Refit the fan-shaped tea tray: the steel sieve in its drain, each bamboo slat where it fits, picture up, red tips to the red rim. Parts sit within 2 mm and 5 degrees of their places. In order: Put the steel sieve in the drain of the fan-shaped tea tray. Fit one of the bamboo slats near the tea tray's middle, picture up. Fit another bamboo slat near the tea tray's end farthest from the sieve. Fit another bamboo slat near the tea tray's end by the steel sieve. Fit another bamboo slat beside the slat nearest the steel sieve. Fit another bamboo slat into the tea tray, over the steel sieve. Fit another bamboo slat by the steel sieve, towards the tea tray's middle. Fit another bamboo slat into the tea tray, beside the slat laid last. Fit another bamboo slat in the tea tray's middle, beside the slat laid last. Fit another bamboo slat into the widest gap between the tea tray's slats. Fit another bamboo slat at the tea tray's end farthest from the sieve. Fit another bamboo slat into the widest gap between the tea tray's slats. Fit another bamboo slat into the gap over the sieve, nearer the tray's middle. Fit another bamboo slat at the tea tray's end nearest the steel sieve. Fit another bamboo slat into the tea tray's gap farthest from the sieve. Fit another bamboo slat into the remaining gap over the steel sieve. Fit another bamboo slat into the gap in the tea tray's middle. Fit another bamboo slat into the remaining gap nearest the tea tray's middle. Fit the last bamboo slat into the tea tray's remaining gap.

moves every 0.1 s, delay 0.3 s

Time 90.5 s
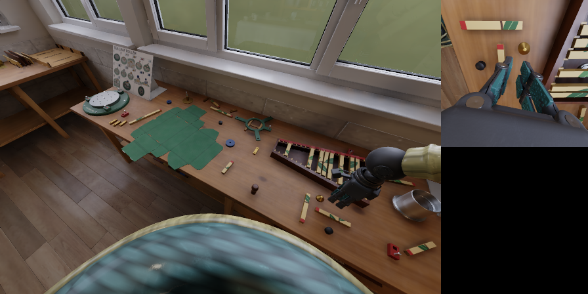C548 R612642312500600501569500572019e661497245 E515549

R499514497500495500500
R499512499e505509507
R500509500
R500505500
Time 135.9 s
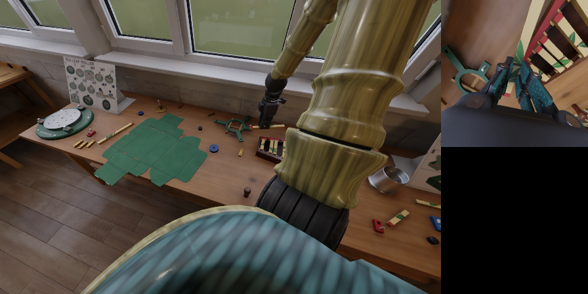C548 R559634408499600501500501400016e566471351 E454549

R547499473500541499500e496498499
R547500474500541499500e491500504
R547500474499541499500e489503509
R546499475499540499500e484507515
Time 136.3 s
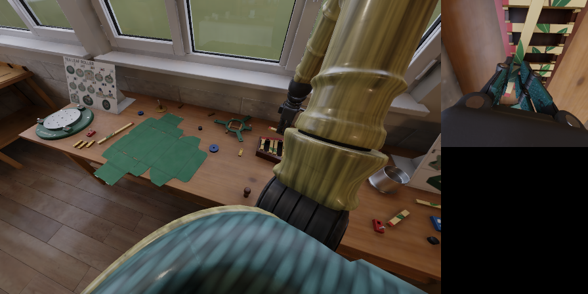C548 R581634397499600500440500420016e565468347 E454549

R544499477500538499500e479512522
R538501480500534499500e482515525
R531504483500528499500e494514520
R525508486500523500500e505513514
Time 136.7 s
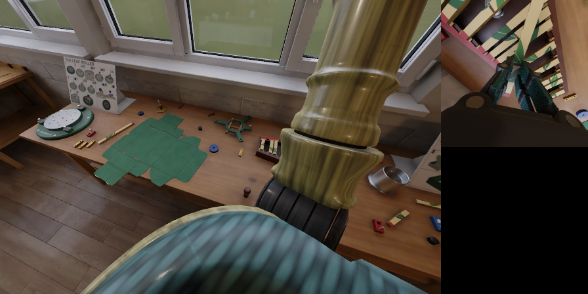C548 R602635386500600500404500471016e561469350 E454549

R518510490500518500500e510511510
R510511494500512499500e509509508
R503510497500507499500e507508507
R500509499500504500500e503508508
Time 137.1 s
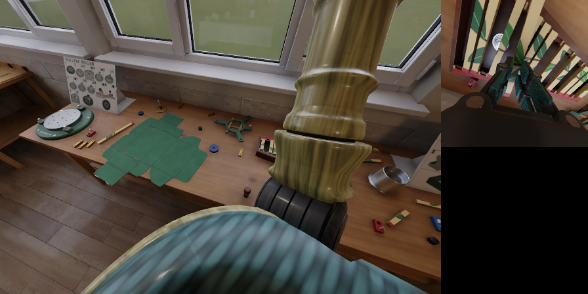C548 R617636378500600500401500516016e559475358 E454549

R500508500e501507508
Re500504504
hold
R499499499
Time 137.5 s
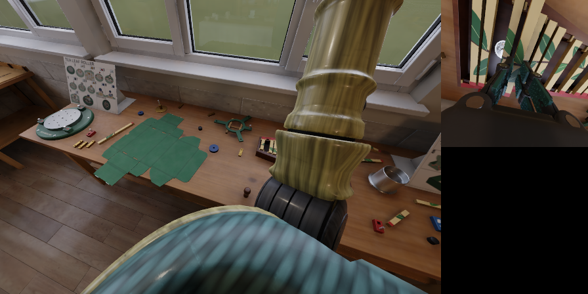C548 R620642377500600500404500529016e562480363 E454549

hold
hold
hold
hold
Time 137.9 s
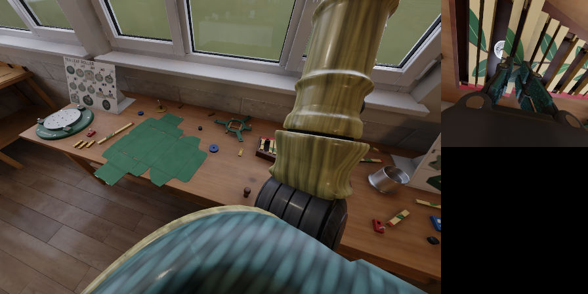C548 R620642377500600500404500529016e562480363 E454549

R501503500e502503503
R502508500501500499500e504506506
R502510500e504508507
R500509500e503508507
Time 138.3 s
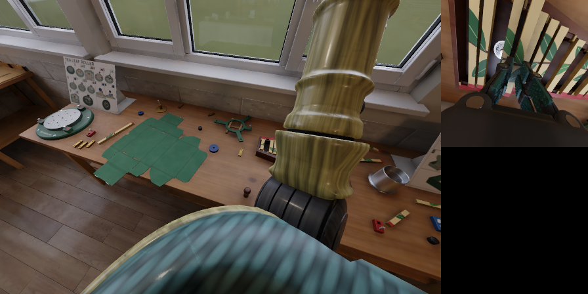C548 R620643377500600500404500529016e562480363 E454549

R500506500e502506505
R500504500
hold
hold
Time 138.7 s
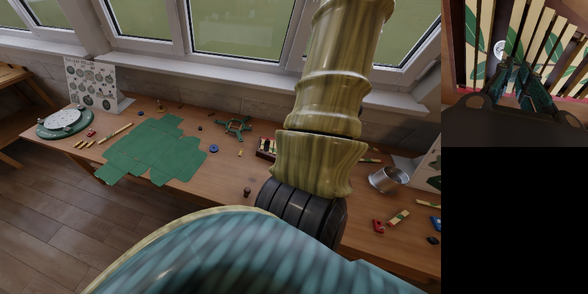C548 R620647377501600501404500529016e564484366 E454549

hold
R500500500500500500510
R500500500500500500503
hold
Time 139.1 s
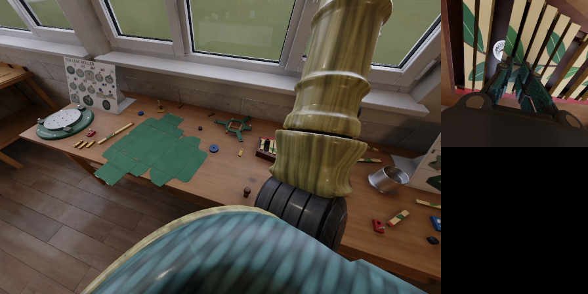C548 R621648377501600501404500529016e564484367 E454549

R498494500
R497485500500498500500
R490476500500494500500
R481471501500491500500
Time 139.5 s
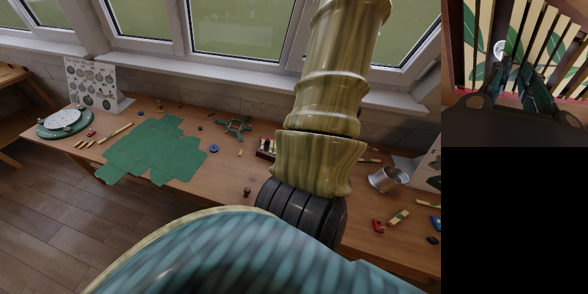C548 R621648377500600500404500529026e563484367 E454549

R467473503500488500500
R454479505500486500500
R449487506500486500500
R448495507500486500500
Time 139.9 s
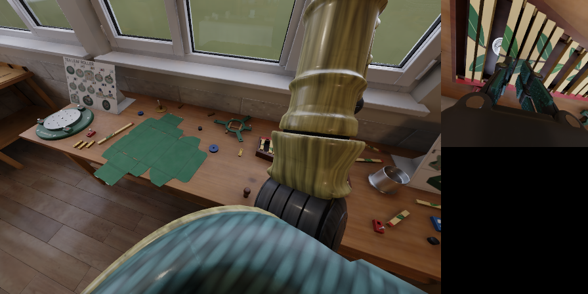C549 R616639377501600500402500521019e554478363 E454549

R447499507500485501500
R445499506500485501500e475491487
R446499506500485501500e474492488
R445500507500485501500e472494489
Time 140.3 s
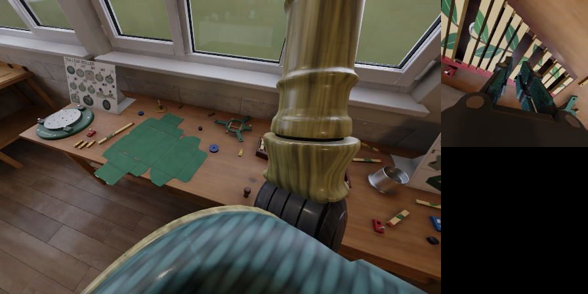C548 R595633380501600501400501500019e538471356 E454549

R445500508500485501500e471495489
R446500507500485500500e471496489
R447499507500486500500e472497489
R447499507500486501500e472499488
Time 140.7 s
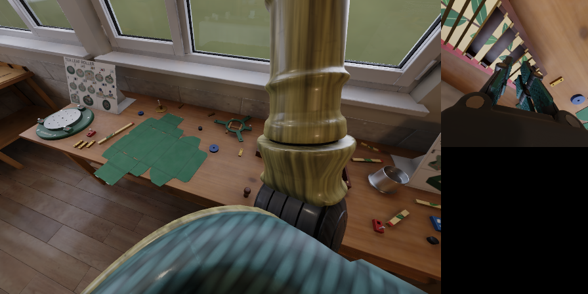C548 R571632383501600501403501477019e525468351 E454549

R446500508500485501500
R446500508500485501500
R445500507500485501500
R446499507500485501500
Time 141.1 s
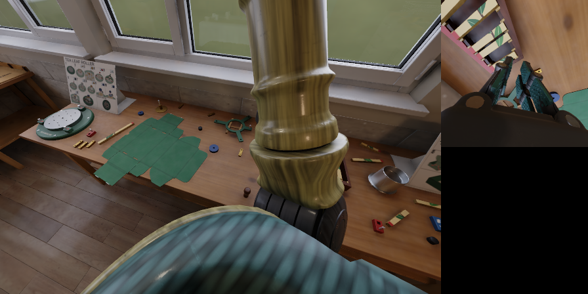C548 R547632385501600501410502456019e510467346 E454549

R446499508500485501500
R446500508500486501500
R446500508500486501500
R446499508500485501500
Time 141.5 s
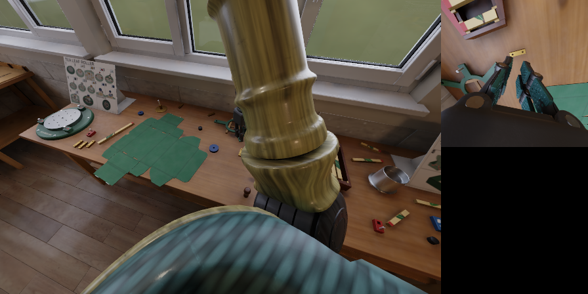C548 R523632388501600501423502436019e494468339 E454549

R446499508500485502500
R445499508500485502500
R446500509500485501500
R445500508500485501500
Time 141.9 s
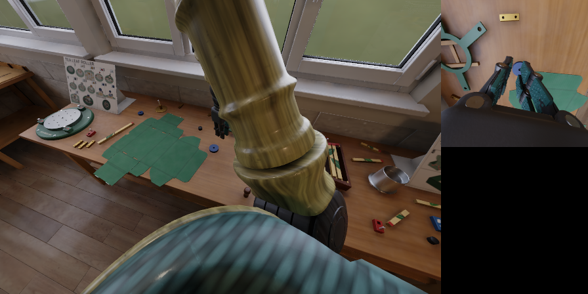C548 R499632391502600501440501420019e479471332 E454549

R445499508500486501500
R446499508500486501500
R446499509500485501500
R446500508500485501500
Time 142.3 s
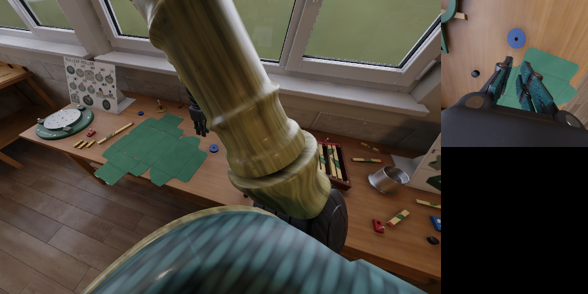C548 R472632394501600500462501407019e465477325 E454549

R446500508500485501500
R446499508500485501500
R446500507500485500500
R446500508500485500500e486514501
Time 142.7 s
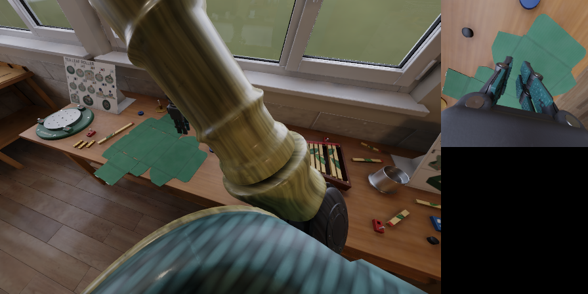C548 R451632397501600500481500402019e458481322 E454549

R446500507500485501500e495510511
R447500508500486501500e497510514
R447500508500486501500
R445500507500485501500
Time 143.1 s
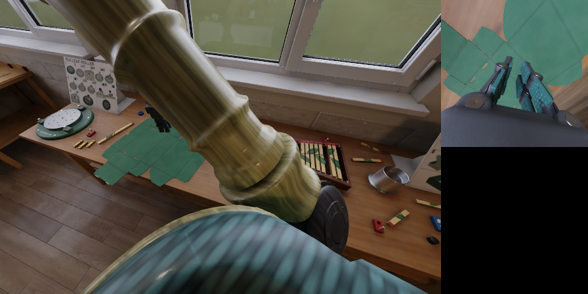C548 R424632400501600500507500400019e450488322 E454549

R445500507500485501500
R447500507500485501500
R448500507500485501500
R446500507500485501500
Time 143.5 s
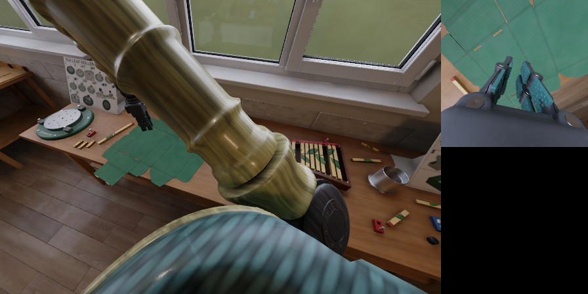C548 R403633403501600500527500404019e446495325 E454549

R446501507501486501500
R447502507501486501500
R447503507500485501500
R448506508500485501500
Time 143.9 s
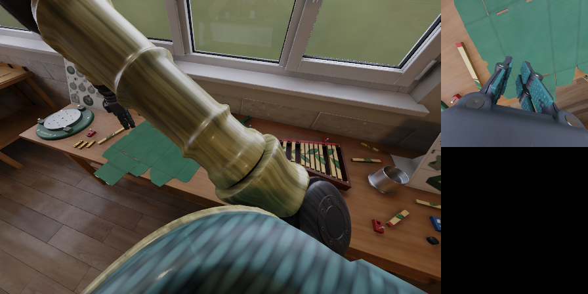C548 R378632405501600499548499412019e439506328 E454549

R454512507500487501500
R460516505500488501500
R469521504500489501500
R477525503501491501500
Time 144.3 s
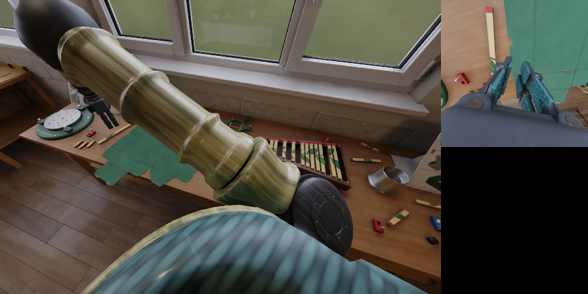C548 R352634409501600500568499427019e431528335 E454549

R486526502501494501500
R493523501500495501500
R498518501
R500513501
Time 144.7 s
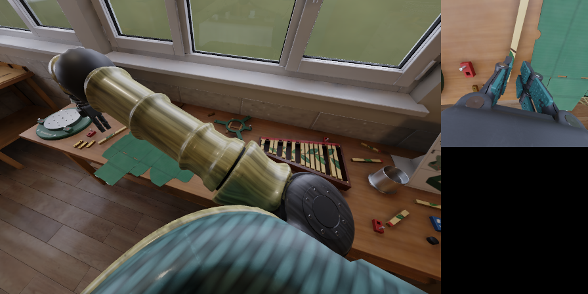C548 R340644410500600500579500438019e427546340 E454549

R500508500
hold
hold
hold
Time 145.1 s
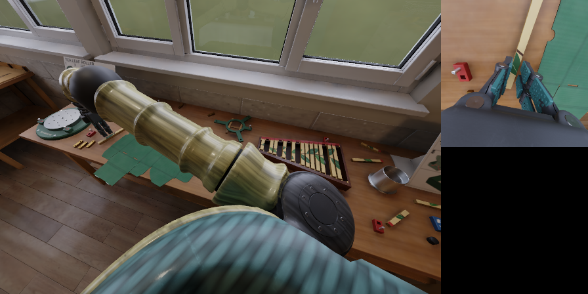C548 R339651410500600500581500441019e427551341 E454549

hold
hold
hold
R502504500
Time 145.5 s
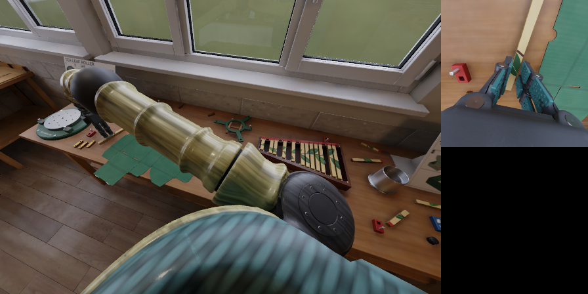C548 R339652410500600500581500441019e427551341 E454549

R503508500
R503510500
R501508500
R500506500
R500503500
R500501500
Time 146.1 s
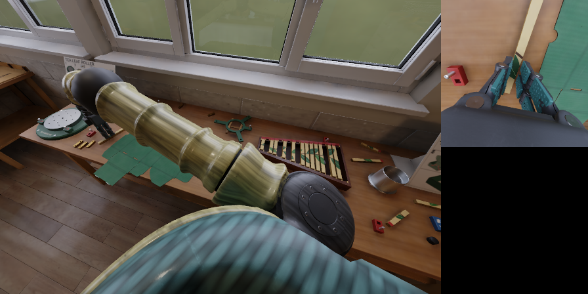C548 R339655410500600500581500441019e427552341 E454549

R500500500501500500491
hold
hold
R500500500
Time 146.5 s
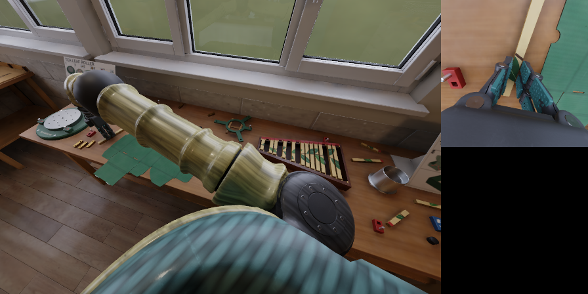C548 R339656410500600500581500441019e427553342 E454549

R500499500
R500492500500500500494
R500482499
R501471498
R504464496
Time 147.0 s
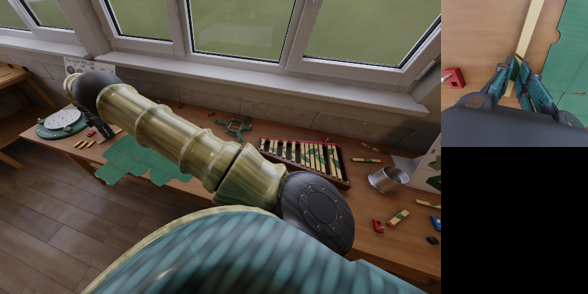C548 R340656411500600501581500441016e427552341 E454549

R508459491
R513457485
R520459478
R525465473e517443483
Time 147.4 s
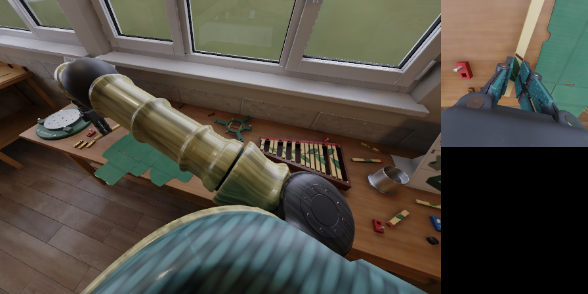C548 R341643409499600501581501441016e428538338 E454549

R528472469499500499500e521446486
R530478467e524449489
R531483464e523453485
R532486462e520458479
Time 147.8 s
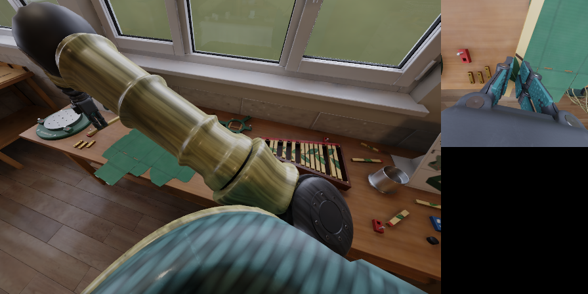C548 R350626399499600501581502441016e435513330 E454549

R533490463e519463479
R533494465e524466489
R530497469e522472493
R525498473e516479490
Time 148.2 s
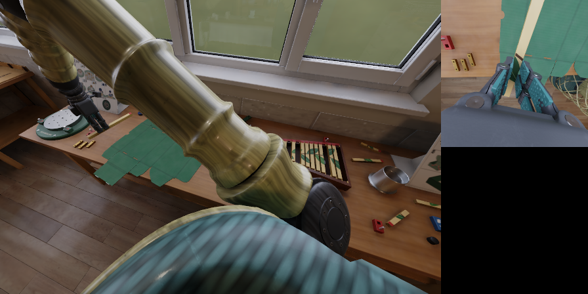C548 R364619383499600501581501441016e445493321 E454549

R519499478
R514499483
R509500490
R505500495
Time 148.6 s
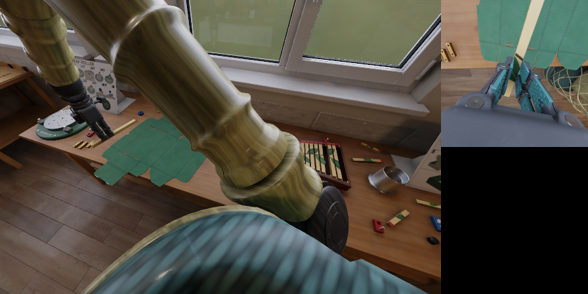C548 R376618370499600500581501441016e452483317 E454549

R502500498
hold
R500500499
hold
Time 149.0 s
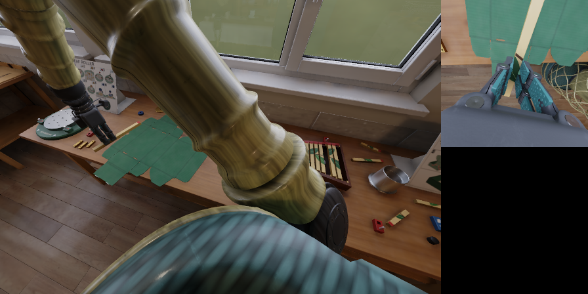C548 R380618367500600500581500441016e454481315 E454549

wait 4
R501500500
hold
hold
R500500500
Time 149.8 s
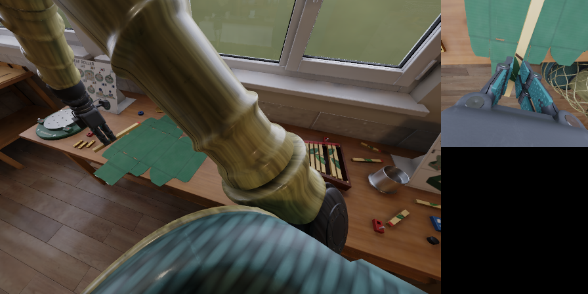C548 R380618366500600500581500441016e454481315 E454549

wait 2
B500500497
B500500490
B500500482
B500500475
R501500501 B500500468
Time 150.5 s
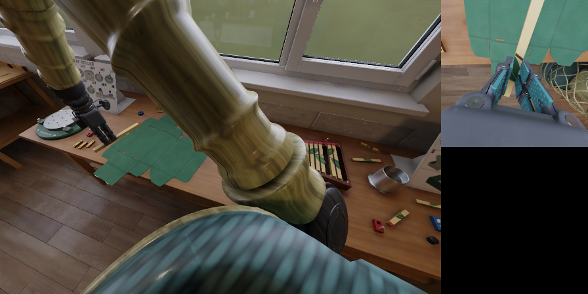C548 R380618366500600500581500441016e454481315 E454549

B500500461
R501499500 B500500455
R501499500 B500500449
B500500444
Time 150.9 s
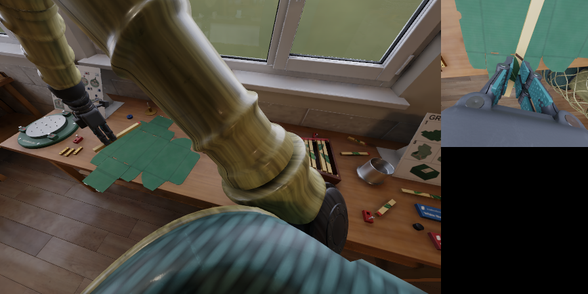C548 R380618367500600500581500441016e455481316 E454549

R501500500 B500500439
R501500500500501500500 B500500433
B500500429
B500500426
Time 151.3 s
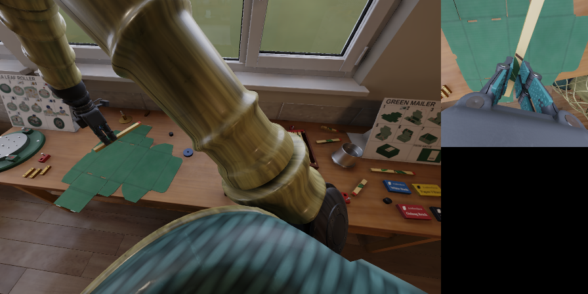C548 R380618367500600500581500441016e456481317 E454549

R500499500 B500500423
B500500421
B500500419
R501500500 B500500418
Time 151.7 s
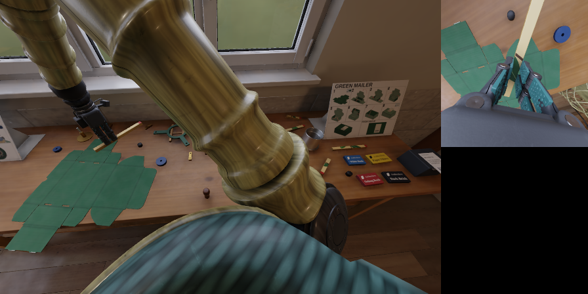C548 R381618367500600500580500440016e457481317 E454549

B500500417
B500500418
B500500419
B500500421
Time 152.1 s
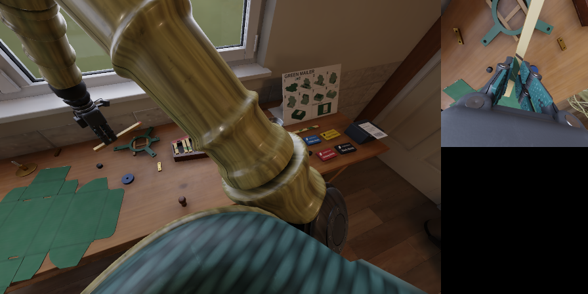C548 R381618367500600500580500440016e457481317 E454549

B500500423
B500500426
B500500429
B500500433
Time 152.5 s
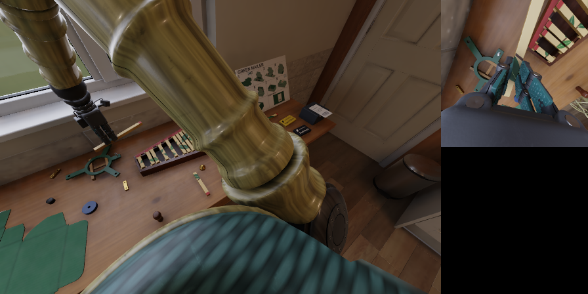C548 R381618367500600500580500440016e457481317 E454549

R499499499 B500500438
B500500443
B500500448
R500500499 B500500455
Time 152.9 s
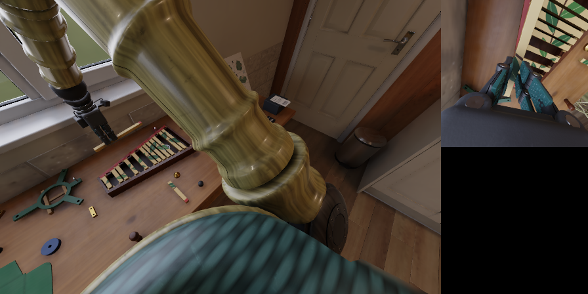C548 R381618367500600500580500440016e456481317 E454549

B500500461
B500500468
R499499499 B500500475
B500500482
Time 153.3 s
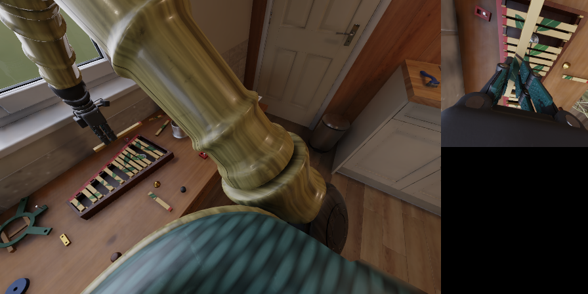C548 R381618367500600500580500440016e454481315 E454549

R499500499 B500500489
R499500499
R499500499
hold
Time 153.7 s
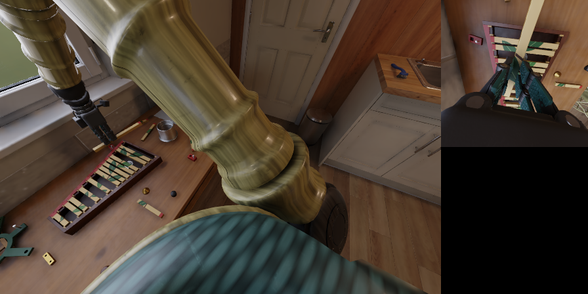C548 R380618367500600500580500440016e454481315 E454549

R500500500500499500500
hold
hold
R501499500500499500500
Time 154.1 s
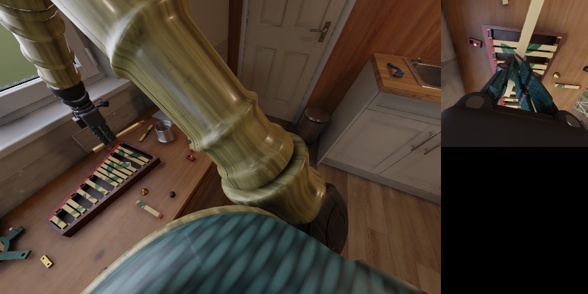C548 R380618366500600500580500440016e454481315 E454549

R505498501500493500500
R510497502500485500500
R517498505500476500500
R523502506500467500500
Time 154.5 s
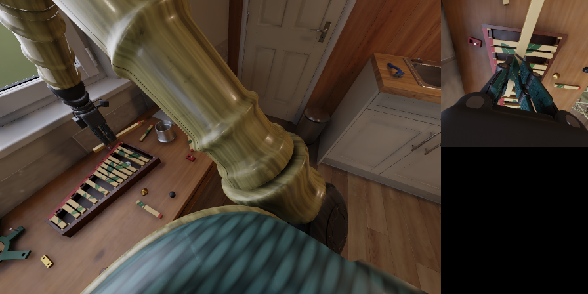C548 R381618367500600500582500443016e455481316 E454549

R527508507499459500500
R529513508499454500500e533500543
R526520507500452500500e530506544
R522526505500451500500
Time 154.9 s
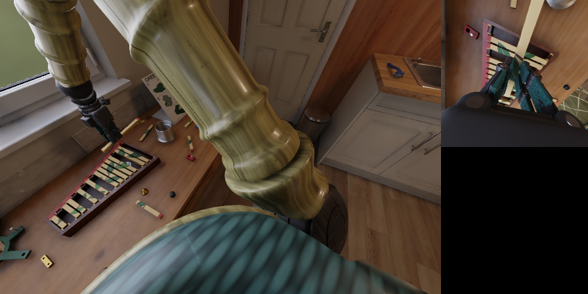C548 R389619369500600500598500482016e465478327 E454549

R516530503500451500500
R510531502499453500500
R506529501499460500500
R503523501500469500500
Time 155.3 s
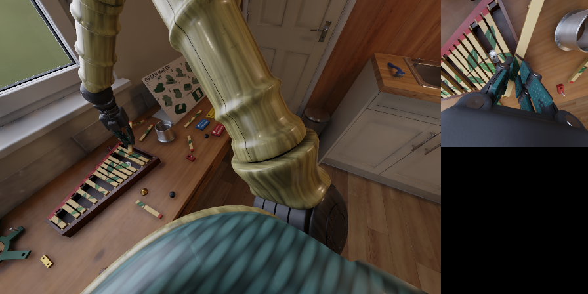C548 R398627371500600500589500545016e474481342 E454549

R501516499501483500500
R500510499501495500500
R500505499
hold
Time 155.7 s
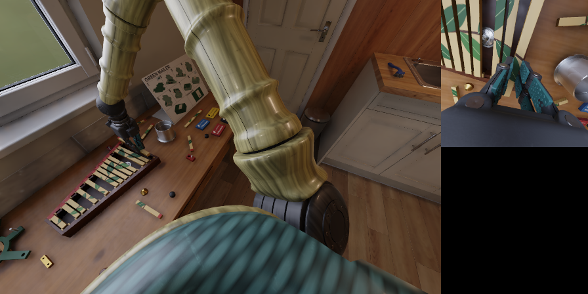C549 R402640372500600500544500590016e477491356 E454549

hold
hold
hold
R500500500
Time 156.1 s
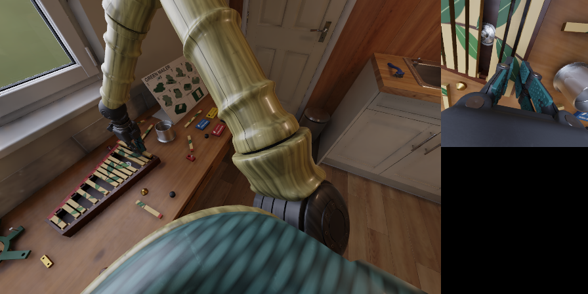C548 R402642372500600500543500590016e476491356 E454549

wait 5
R500499500
hold
hold
R500500500
hold
R500502500
R500505499
R500507499500500501500
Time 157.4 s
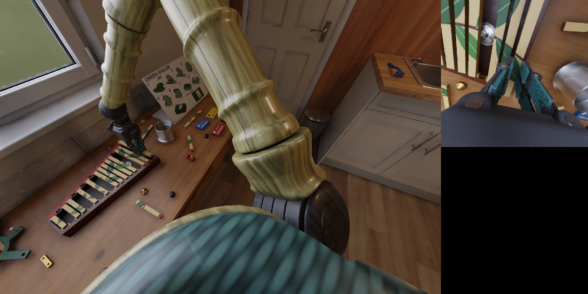C548 R402642372500600500543500590016e476491356 E454549

R500507499
R500506500
R500505500
R500503499
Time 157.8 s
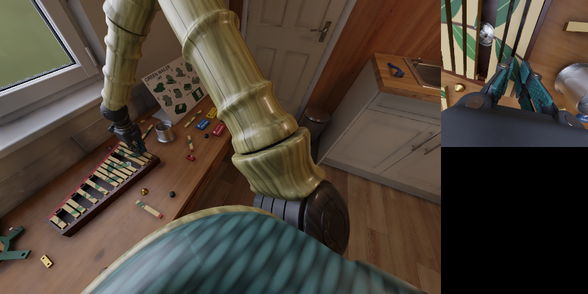C548 R402644372499600500543500590016e475492357 E454549

hold
hold
hold
R500500500500500500510
